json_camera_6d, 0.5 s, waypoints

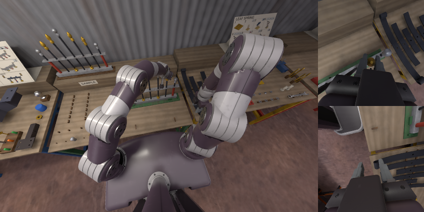R 248 10 714, 0 49 87, -18 -86 48, 46. L 65 -219 813, 23 -6 97, 90 39 -19, 24. Base. Camera 904, 0 -48 -88
{"right": {"position": [0.248, 0.010, 0.714], "rotation": [-0.984, 0.155, -0.086, -0.177, -0.857, 0.484], "gripper": 0.046}, "left": {"position": [0.065, -0.219, 0.813], "rotation": [0.365, -0.920, -0.144, 0.901, 0.388, -0.195], "gripper": 0.024}, "base": [0.000, 0.000, 0.000]}

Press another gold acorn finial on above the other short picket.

{"right": {"position": [0.248, 0.011, 0.713], "rotation": [-0.985, 0.145, -0.094, -0.172, -0.858, 0.485], "gripper": 0.046}, "left": {"position": [0.065, -0.217, 0.812], "rotation": [0.367, -0.919, -0.146, 0.901, 0.390, -0.192], "gripper": 0.037}, "base": [-0.001, 0.000, 0.000]}
